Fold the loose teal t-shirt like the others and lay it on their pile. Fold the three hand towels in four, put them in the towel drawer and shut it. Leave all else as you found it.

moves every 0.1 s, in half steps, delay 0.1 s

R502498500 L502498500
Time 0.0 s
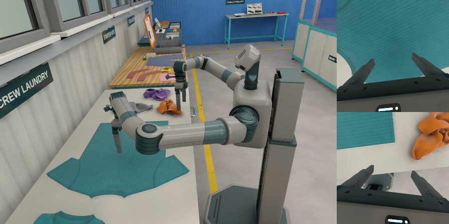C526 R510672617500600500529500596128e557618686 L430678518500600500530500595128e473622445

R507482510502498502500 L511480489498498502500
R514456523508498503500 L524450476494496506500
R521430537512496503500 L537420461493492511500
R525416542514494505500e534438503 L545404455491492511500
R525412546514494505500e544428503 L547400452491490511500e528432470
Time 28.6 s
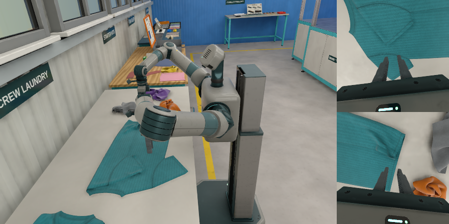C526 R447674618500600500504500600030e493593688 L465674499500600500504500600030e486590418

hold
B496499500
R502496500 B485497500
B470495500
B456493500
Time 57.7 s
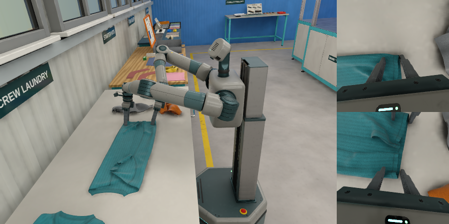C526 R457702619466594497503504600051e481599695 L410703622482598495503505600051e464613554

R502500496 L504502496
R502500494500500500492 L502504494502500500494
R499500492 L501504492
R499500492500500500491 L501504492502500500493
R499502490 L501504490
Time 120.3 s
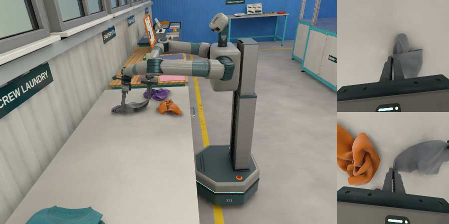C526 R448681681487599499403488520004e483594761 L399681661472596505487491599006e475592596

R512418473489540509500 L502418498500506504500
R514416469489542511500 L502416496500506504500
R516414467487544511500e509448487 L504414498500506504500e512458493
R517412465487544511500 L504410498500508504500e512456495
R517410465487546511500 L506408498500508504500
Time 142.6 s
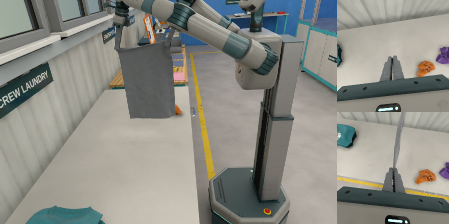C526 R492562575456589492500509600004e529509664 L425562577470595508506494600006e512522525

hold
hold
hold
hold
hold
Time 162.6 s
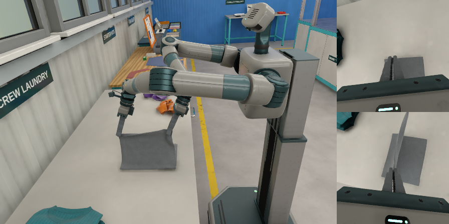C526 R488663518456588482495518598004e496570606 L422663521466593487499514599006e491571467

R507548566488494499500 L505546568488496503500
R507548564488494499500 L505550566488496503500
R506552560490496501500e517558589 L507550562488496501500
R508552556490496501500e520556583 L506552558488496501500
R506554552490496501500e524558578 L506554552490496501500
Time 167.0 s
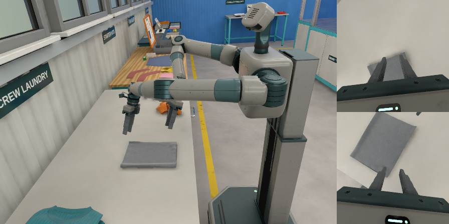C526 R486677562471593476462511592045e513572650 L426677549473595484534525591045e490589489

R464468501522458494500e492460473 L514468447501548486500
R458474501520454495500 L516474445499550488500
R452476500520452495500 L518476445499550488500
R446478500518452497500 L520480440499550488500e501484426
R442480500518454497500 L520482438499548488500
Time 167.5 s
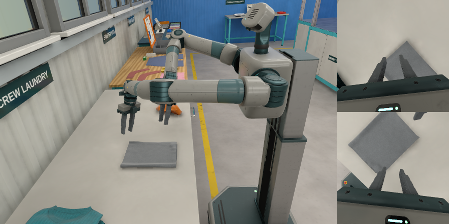C526 R477671562480597483437500578045e511564644 L429671538479597493565519573045e489585472

R440484500518456497500 L519482436497546488500
R438484501516458497500 L521484436497544488500
R438488501516458497500 L522486438497542490500
R436488501514460497500 L522490438499540490500
R438490501514462497500e475512454 L522490440499538490500
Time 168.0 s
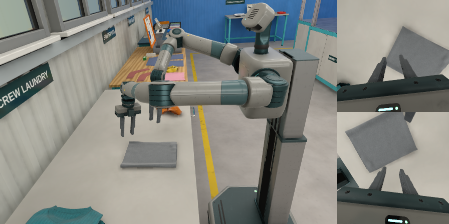C526 R464668563487599490416495555045e507563637 L432668526484599498586515549045e490582457

R438492501514464497500 L520492440499538490500
R438494501514466497500 L520494442497536492500
R438494501514468497500 L520496444497534492500
R438494501512470497500 L520496446497532492500
R442496502512472499500 L520496448499530492500
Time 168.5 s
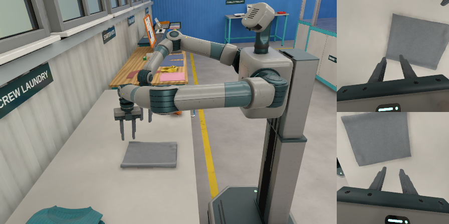C526 R451667563492600496405494532045e503566628 L436667514490600500596510525045e492582446

R460498501508480499500 L515496463500522494500e508498473
Le503498490
hold
hold
L502498500
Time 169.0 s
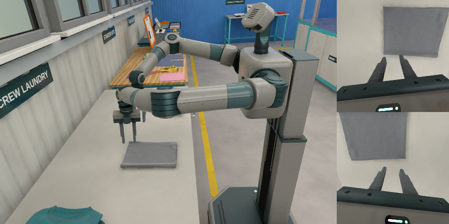C526 R445667563493600500402494521045e501568624 L437667509493600501599507513045e493582442

hold
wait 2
R502498502
L502498502
R500498502
hold
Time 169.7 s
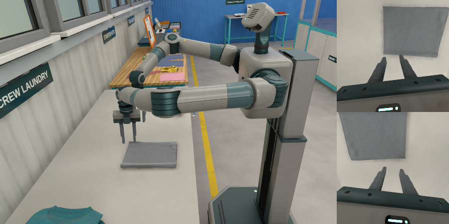C526 R445667563493600500403493521045e501568624 L437667509493600500599507514045e493582442

hold
hold
B501500500
L504498500 B507503500
B518507501
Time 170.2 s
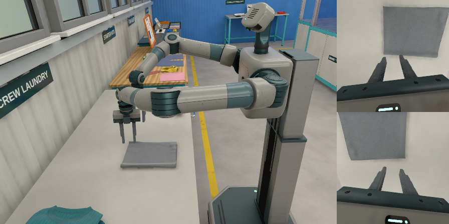C526 R444666563493600500403493521045e500569624 L437666509493600500599507514045e492582442

B528511502
B532513502
B529512502
B521508502
hold
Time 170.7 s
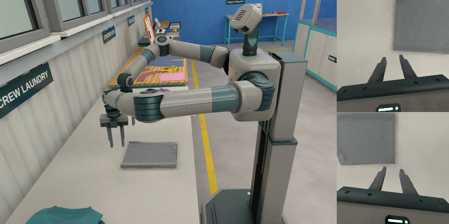C526 R427668556494600500402494521045e485569618 L421668501494600501599506514045e479582436

hold
hold
hold
hold
hold
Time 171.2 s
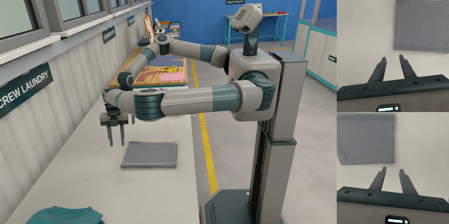C526 R429666557493600500402493520045e485569618 L423667502493600500599507514045e479582436

hold
hold
hold
hold
hold
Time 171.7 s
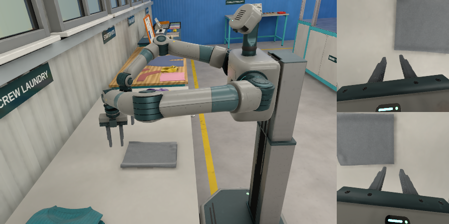C526 R429666557493600500402493520045e485568618 L422667502493600500599507514045e479582436

R502500500
hold
hold
R502506496500498498500 L506506504500502498500
R499522492500494496497 L509520507500506496500
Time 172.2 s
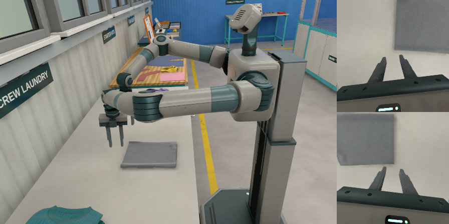C526 R429667557493600500402493520045e485569618 L422667502493600500599506514045e478582436

R499540484499490490500 L511540513499510492500
R499556480499488488500 L511556517499514488496
R498570476501486484500 L513570519501516484500
R498582476501482482500e478580441 L515582519501520482500
R499590480501482482500e479586437 L513590515501520482500
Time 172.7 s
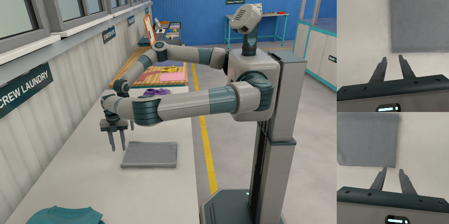C526 R428678553503600499401503512042e481580611 L424678505502600501600498505041e477590441

R501594486499482484497 L511594511499518484500
R501590490499488490497 L507590508499512488500e496562548
R504582496 L506582506
R504570498 L504570504
R504558500 L504558502
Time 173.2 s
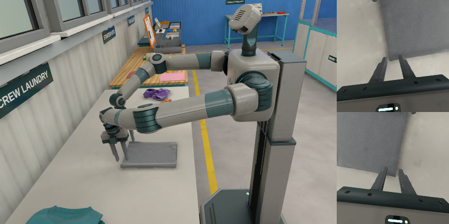C526 R428696551511599500401511504039e479594603 L425696507511599500599489496041e476602449

R502540500 L502538500
R502522500500500500500 L502520500
hold
hold
L502500500
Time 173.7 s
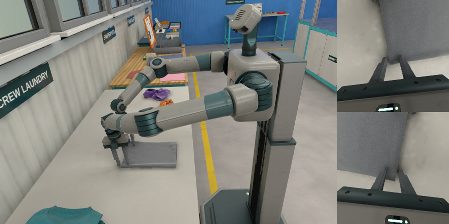C526 R428702551511599500401511504039e479598602 L425701507511599500599489496041e476605450

hold
L502500500
R502502500 L502502500
R502504500 L504502500
R502506500
R504506500500500500494 L504502500500500500494
R506506502 L504502500
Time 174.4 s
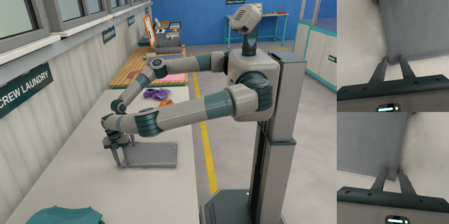C526 R428703551511599500401511504033e479599602 L425702507511599500599489496035e476606450

R508506501500500500493 L506502500500500500495
R508506501 L508500499
R508506501500500502494 L508500499500500500492
R510504501 L508502499
R510504501500500500492 L508502499500500500494
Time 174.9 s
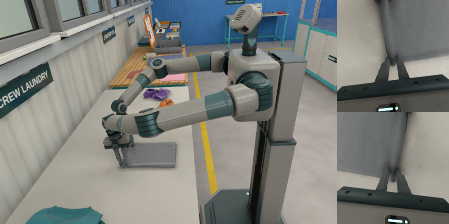C526 R429703551510599500401510504022e479599603 L426702507511599500599489496022e476606450

R510504501 L508502499
R510506501500500500494 L508502499500500502494
R510504501 L508504499
R510504501500500500496 L510504497500500500495
R510504501 L510502497
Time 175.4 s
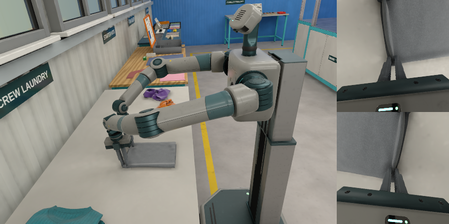C526 R430703551510599499401510504009e479599604 L428703507510599500599490496010e476606448

R510506501 L510502497500500500495
R512504501 L510504499498500500495
L510504499
hold
hold
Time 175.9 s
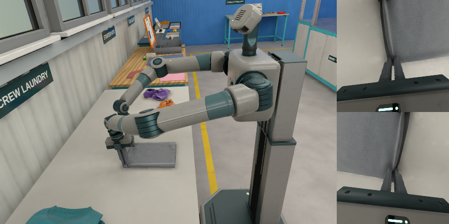C526 R431703551510599499401510504009e479598604 L429703507510600500599490496008e476606448

R506506502
hold
hold
R504504502
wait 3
R510490501500500502500 L508488497500500502500
R514474501500500504500 L514474497
R520460501500500506500 L518460499500500504500
R522452500500500506500 L522450498500500506500
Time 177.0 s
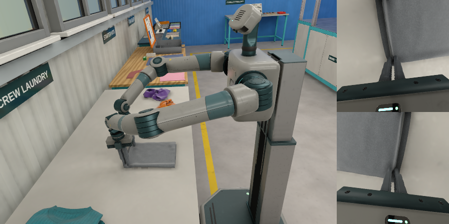C526 R432700551509600499400509504009e480596607 L430700507509600500600491496008e476604445

R526448500501500508500 L524448498501500508500
R528450500501500508500e503454518 L528450498501500508500
R530450498501500508500e505454520 L530450498501500508500
R534450499501500510500e508448521 L534450497501500510500
R542452499501500512500e510450525 L542452497501500512500
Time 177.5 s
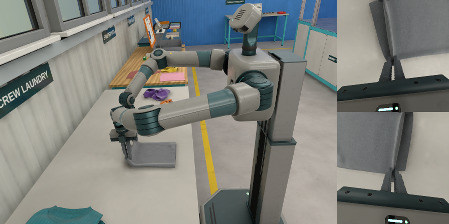C526 R438690550503600500400503504009e481585612 L435690506502600500600498496008e478596438

R550450498501500514500 L548450496501500514500
R556452498501500516500e507468518 L556454496501500514500e511460463
R562458499501500518500e514450525 L560458498501500516500
R566464497499500520500e513450519 L566464497499500518500
R570466499500500522500 L572468497499500520500
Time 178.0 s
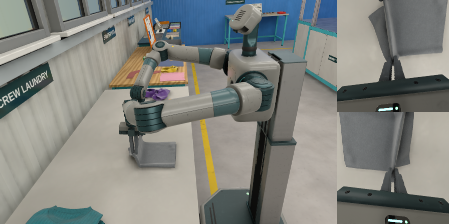C526 R448682550491600501401491504009e484574618 L446681506491600501600509496008e480588429

R576474498500500522500 L576474496500500522500
R580482496502498522500 L578482494502500522500
R580492496502498522500 L578492494502500522500
R580502496502500522500 L578500494502500522500
R578508496502500522500 L578508496500500522500
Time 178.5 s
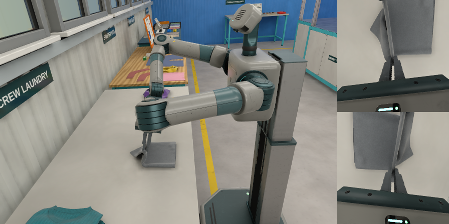C526 R463678549475597501403475503009e486568620 L461678505475597502597525496008e483585424

R574514499502500522500 L574512497500500522500
R570520499501500520500e486530471 L570520495500500522500
R566528499501500520500 L566526495499500520500
R560534498501500518500 L560534496499500518500
R554538498501500516500 L554538496499500516500
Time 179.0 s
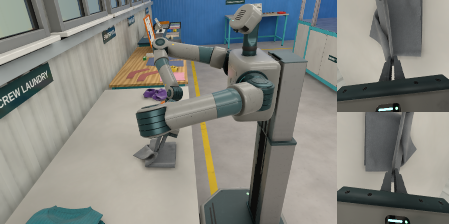C526 R477683548461592502408461503009e483574614 L474683504461592502592539496008e482593425

R546540499499500514500 L546540499501500514500
R542540499501500512500 L540540499501500512500
R536540501501500510500 L534540499501500510500
R530542502501500510500e493576484 L530542498499500508500e497546518
R526544500501500508500e500588496 L526544498499500508500
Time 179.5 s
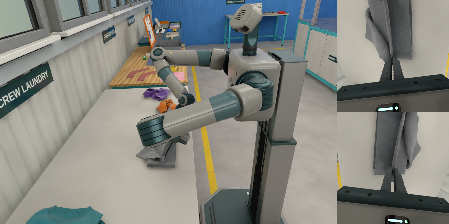C526 R485691548453588502412453503009e480588608 L482691504453588503588547496005e481604429

R522544500501500508500e502588502 L522542498
R516532503e502560504 L516530499500500506490
L510516499
hold
hold
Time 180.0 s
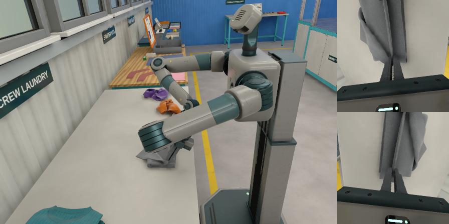C526 R487697548450587502414450503009e480599608 L485697503450587503587550496005e481611431

R502500502
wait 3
R514502501501502490516 L516502499497498490520
R530504502501502482500 L532504500497498482500
R542504501500502474500 L546502501498498474500
R550502498498502472500 L552500500498498472500
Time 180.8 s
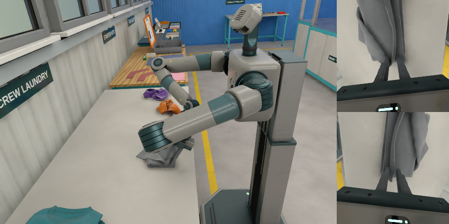C526 R490698548455589502411455503025e480599609 L487698503455589501589545496025e481610431

R554494498498500470500 L556494498498500470500
R554484500500500470505 L556484496500500470505
R550468500500500468500e504452522 L554472492500500468500
R542458501500500470500 L547460490500500470500
R526452500500494474500 L533454488500500476500
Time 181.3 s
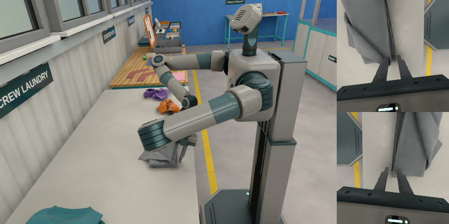C526 R500695548474597502403474504030e481592613 L498695502474597501597526497030e482605428

R508452499501488482503 L517454487503500484503
R486452497501482488500 L505456482505500490500
R470454496501478492500 L496456478507500491500e524454442
R453452493503476492500 L494456474508500493500e527454436
R441452490504474494504 L490454471508500495504
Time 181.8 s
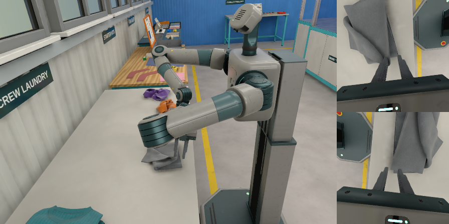C526 R499686547485599501401485494033e483579617 L500686499485599503599515497033e485596418

R429452489504474494500e513434507 L488454467508500495500
R421454488502474494500 L485454465510500495500
R415458488502474494500 L483454465510500495500
R413464486502472494503 L483456463510500495503
R415472486502472494500 L481458465508500495500
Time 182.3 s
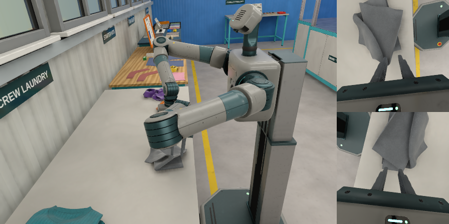C526 R484677545490600501403491476040e485569618 L497677492488599510599512498040e494588404

R419480486504472494500 L483460465508500495500
R425488485504470494500 L484462467510500497500
R431496485504468494500 L484464469510500499500
R435502483504466494500e488518473 L482466469512500501500
R438506480504466494500e488518469 L482468471512500501500
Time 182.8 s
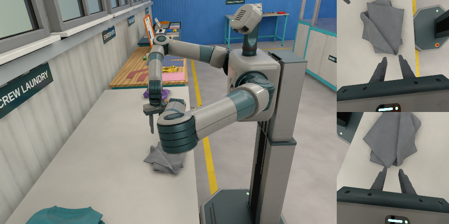C526 R468675542495600501410497456040e484570615 L493670485490598516599510498040e505583391

R440510480502466494500e485526463 L482470473512500501500
R442514480502468494500e485530463 L482472473512500501500
R442518480502470496500 L484474475510498501500
R444522480504470496500 L484476475510498501500
R448522480504472496500 L484478477510498501500
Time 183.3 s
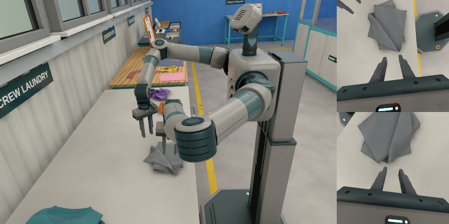C526 R455677538500600503423502437040e481575608 L489664479490597524599511500040e516583381

R451526482504472496500 L482478477510500501500
R452526479502474496500 L484480477510500501500
R453530481502474496500 L484480479510500501500
R454532479502476496500 L485482481508500501500
R459532483502478496500 L485484481508500501500
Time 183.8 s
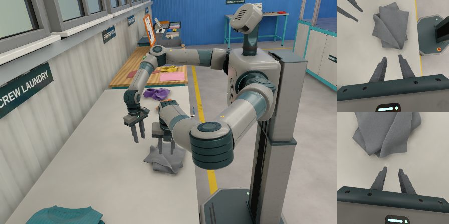C526 R445683533504600505436506423040e479583599 L485661474489594531599511501040e525583375

R471522486502484498500 L489488487
R483512493
hold
hold
hold
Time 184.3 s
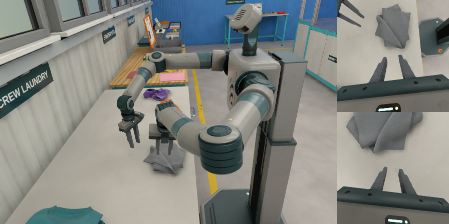C526 R440687531505600507443508418040e478587594 L483659472489593534599512501040e528584374

hold
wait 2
R502498504 L502498504
hold
hold
L502498504
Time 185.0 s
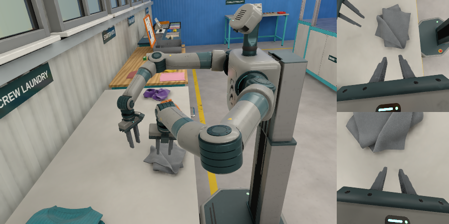C526 R440687531504600507443508418040e478587594 L483659472489593534599512501040e527584374

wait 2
R511486511496506500500e501488514
R520472521492514503500
R526462528490522503500
R530456532490524503500
R535454536488528503500
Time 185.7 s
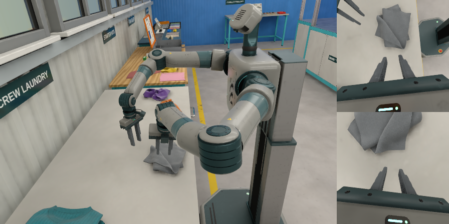C526 R442683534503600503437504422040e479582602 L483659472489593534599512501040e527584374

R537454539488530503500
R543454545486534501500
R548454549484536501500e529468590
R552458554484538501500e535470598
R558462558482540499500e542472601
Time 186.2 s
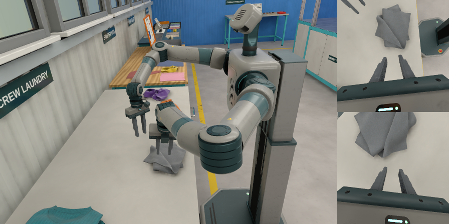C526 R450674542501600493421496438040e484575621 L483659472489593534599512501040e527584374

R563466562482540497500
R567470565480542495500
R569474567479540493500
R571476567479540493500
R571478565481538493500
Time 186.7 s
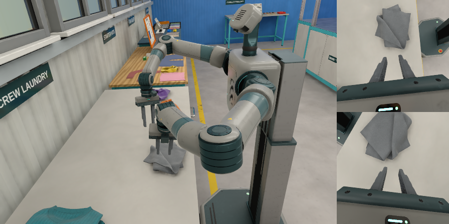C526 R463668554498598480407491464040e496572644 L483659472489593534599512501040e528584374

R569480563481538493500e576506603
R567484559483534493500e575506593
R564488557483532493500e576508585
R560490552486528495500e576512579 Le494494502
R556494550488528495500
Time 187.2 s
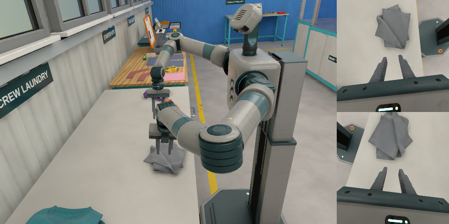C526 R476665567495595469401492489040e512573663 L484659472489593534599512501040e528584374

R551496544488524497500
R547496541490522497500
R534498528492516497500
R521498514
hold
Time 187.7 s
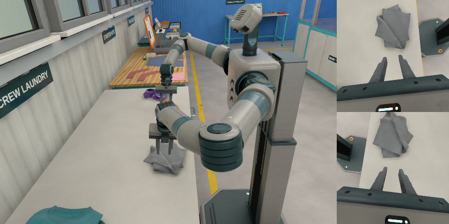C526 R485664575492592463400493506040e524576674 L484659473489593534599512501040e527583374

hold
hold
hold
R515500485504500500500 L489500519498492498500
R528502466506502500500 L477502538496484496500
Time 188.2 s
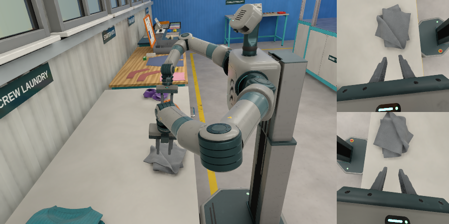C526 R485664575492592462400494506040e524576674 L483659472489593534599512501040e527583374

R536506449510502499500 L464508555496478494500
R540510443510504499500 L456512561493474492500
R544514439512504499500e425486431 L455514566493470490500
R547516434512504499500e418488418 L453518570491466491500
R549522430514504497500 L453524574491464491500
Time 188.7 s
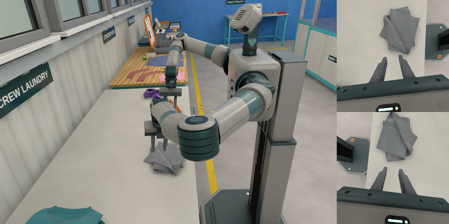C526 R492666565492595469401494508040e511574662 L476661483489595528598507517040e509581388

R551528428514506497500 L449530576491462489500
R551534428516506497500 L449538576491458489500e410504607
R549540428516506497500 L449544574489456487500e414508613
R545544432518506497500 L455550571489454487500e422514612
R541548437518506499500 L459554567489454487500
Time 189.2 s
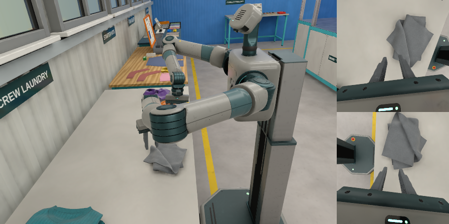C526 R501673550493598480401495512040e492576639 L465669498491598518590500544040e491581409

R534552443518506499500 L466558561489454487500
R528554448518506499500 L472562552489454487500
R521556456516506499500 L477562544491458489500
R515556463514506499500 L483564537493464490500
R512558471510506501500 L486566531495470490500
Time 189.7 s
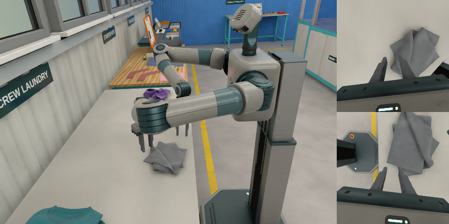C526 R507684540494600493401495515040e482585615 L458681509497600508572496570040e481588427

R510560477508504501500 L490566525497474492500
R507560481508504501500e488546449 L491568521499478492500e487548541
R505558484508504501500 L493566517500480494500
R505556488 L495564514500482494500
R503552490506502502500 L499560510500484496500
